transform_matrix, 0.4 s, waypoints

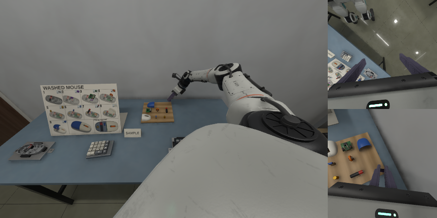R 531 -673 52, 52 7 -85, 13 -99 0, 15. L 518 319 420, 0 0 -100, 0 100 0, 128. Base. Head -52 40. Camera 122 -68 555, 47 -61 -64, -79 -61 0
right matrix: 0.841 0.131 0.524 0.531 0.113 -0.991 0.066 -0.673 0.528 0.004 -0.849 0.052; gripper: 0.015
left matrix: -1.000 -0.001 0.000 0.518 -0.001 1.000 0.000 0.319 0.000 0.000 -1.000 0.420; gripper: 0.128
base: 0.000 0.000 0.000
head: -0.915 0.697

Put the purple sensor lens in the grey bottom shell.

right matrix: 0.827 0.228 0.514 0.529 0.195 -0.974 0.118 -0.634 0.527 0.002 -0.850 0.084; gripper: 0.011
